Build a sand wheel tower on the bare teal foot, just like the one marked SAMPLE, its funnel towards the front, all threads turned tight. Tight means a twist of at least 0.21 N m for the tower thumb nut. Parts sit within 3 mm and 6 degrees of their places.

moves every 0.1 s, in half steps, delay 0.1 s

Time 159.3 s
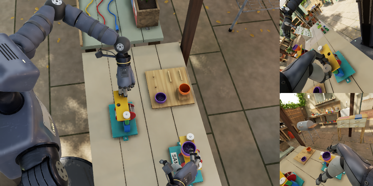C559 R540774347475564572595500533096t515488623i521606624m504606625r487607622l472604602e480737241 L487806438500600500496500600021t516472624i524437625m505434625r490458556l478459551e420735491

L501500496500606500500
L501500496500606500500e582498451
L501500496500606502500e576484450
L501500496502606500500e572480450
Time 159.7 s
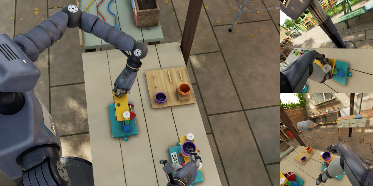C559 R540774347475564572595500533096t515488623i521606624m504606625r487607622l472604602e480737241 L487806438501600499567500574021t516472624i524437625m506435625r490458556l478459551e437736482

L499498496502606500500t497480494r500499499
L498498498502606500500e546486460
L498500498500606500500t498490498i499504499m500504499
L498500498500606500500t501500500i500499500m500501500r500501500e528478476
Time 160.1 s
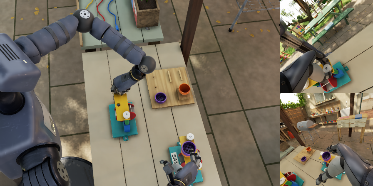C559 R540774347475564572595500533096t515488623i521606624m504606625r487607622l472604602e480737241 L487806438501600499600499505021t516472624i524437625m506434625r490457556l478459551e449732473

L498498498502560502500t501501500i500498500m500499500
L498500498502476502500t500502500i500497500m500497500
L498500498500418500500t499503500i500497500m500495500
L498502500500398500500t499504500i500494500m500495500r500501502l500501501e470520526
